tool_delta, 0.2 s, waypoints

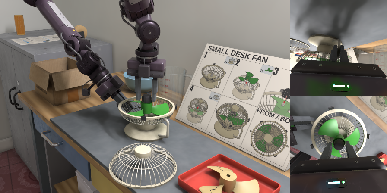R 5 347 884, -1 100 0, 98 0 -22, 39. L -56 420 963, 67 71 -23, 32 1 95, 8. Base. Camera 483, 0 36 93, 100 0 0

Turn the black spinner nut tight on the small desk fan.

R500500500499500443500 L500500500499500501493
